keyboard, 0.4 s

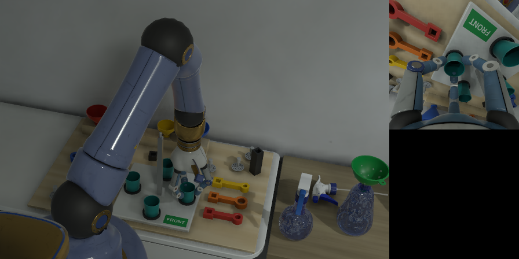R 36 1079 1118, 2 100 -1, -97 2 24, 34, tips 0 -24 146, 22 12 146, -22 13 146. Base. Camera 1140, 3 62 78, 100 -5 0

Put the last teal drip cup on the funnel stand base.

> f1 x1 thumb 0 -11 4 index 12 9 6 middle -13 8 5
